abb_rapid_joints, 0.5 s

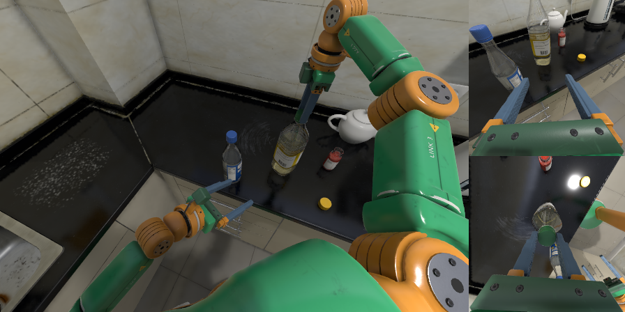R joints 104 51 -87 49 -92 105 117, 422 -368 1074, 2 2 -100, -87 49 -1, 35. L joints 22 22 -58 115 -140 43 -10, 322 -126 957, 28 -85 -44, -95 -31 0, 72. Torso joints 853. Camera 124 -33 1414, 56 -23 -80, -39 -92 0
T_ROB_R: MoveAbsJ [104.0,51.3,-86.9,49.3,-91.5,104.8,117.2], vmax, fine, tool0;
T_ROB_R: g_MoveTo 35.3;
T_ROB_L: MoveAbsJ [21.9,21.8,-57.9,115.2,-140.0,42.9,-9.7], vmax, fine, tool0;
T_ROB_L: g_MoveTo 72.4;
Set_torso [853.1];

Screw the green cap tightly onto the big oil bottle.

T_ROB_R: MoveAbsJ [104.0,51.1,-86.9,49.1,-91.6,104.7,117.2], vmax, fine, tool0;
T_ROB_R: g_MoveTo 25.9;
T_ROB_L: MoveAbsJ [21.9,21.8,-57.9,115.0,-140.0,42.9,-9.8], vmax, fine, tool0;
